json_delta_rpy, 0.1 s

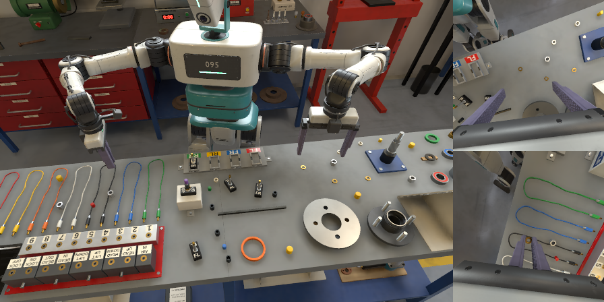R 453 -328 76, 1 -1 -100, 91 41 0, 17. L 362 397 142, 0 0 -100, -7 100 0, 128. Base. Camera 1007 204 797, -67 -13 -73, -16 99 -3

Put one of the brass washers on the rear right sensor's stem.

{"right": {"position": {"x": -6.9, "y": 23.1, "z": 2.7}, "rotation": {"roll": 0.0, "pitch": 0.1, "yaw": 0.4}, "grip": 0.00}}
